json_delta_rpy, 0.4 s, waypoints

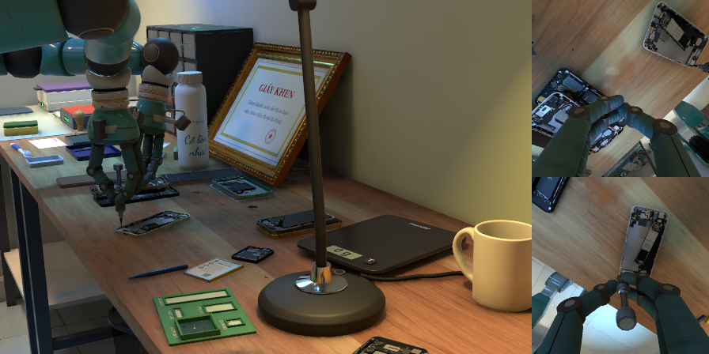R 473 -74 65, 0 0 -100, 66 -75 0, 4, tips 0 -11 144, 12 10 146, -12 11 146. L 552 70 52, -28 -13 -95, -70 -65 30, 0, tips 0 5 145, 12 -3 147, -12 -5 146. Base. Camera 172 -1256 391, 43 87 -25, 90 -45 -2

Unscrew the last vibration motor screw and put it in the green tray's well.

{"right": {"position": {"x": -1.2, "y": -2.0, "z": -1.9}, "rotation": {"roll": -0.2, "pitch": 0.0, "yaw": 50.7}, "grip": 0.00, "thumb": {"thumb_x": 0.0, "thumb_y": 18.5, "thumb_z": -9.4}, "index": {"index_x": 0.0, "index_y": -14.7, "index_z": -6.7}, "middle": {"middle_x": 0.0, "middle_y": -19.6, "middle_z": -9.6}}, "left": {"position": {"x": 0.4, "y": -0.2, "z": 0.2}, "thumb": {"thumb_x": 0.0, "thumb_y": -2.2, "thumb_z": -0.4}, "index": {"index_x": 0.0, "index_y": 2.1, "index_z": -0.6}, "middle": {"middle_x": 0.0, "middle_y": 1.1, "middle_z": -0.7}}, "base": {"forward": 0.2, "left": 0.0, "turn_left": 0.0}}
